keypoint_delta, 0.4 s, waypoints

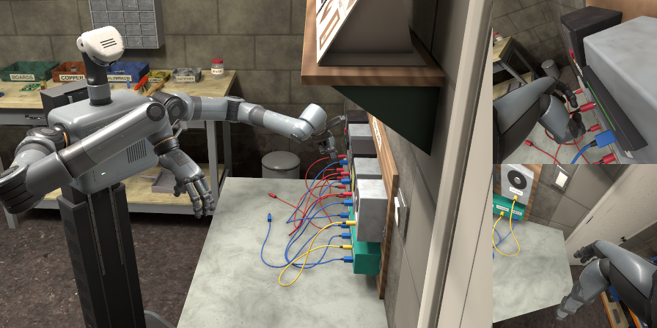R -156 660 1125, 0 100 0, 73 0 -68, 96, tips 17 -13 122, 29 106 123, 6 107 125, -18 107 121. L 291 814 1652, 33 93 -16, -9 -14 -99, 5, tips 22 -31 107, 25 -60 109, 6 -44 65, -13 -41 58. Base. Camera 1002, -1 45 89, 100 3 0

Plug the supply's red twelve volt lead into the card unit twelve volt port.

R500500499 L497501498502500504500499496t496500501i500498500m500501509r500501508 B500500501
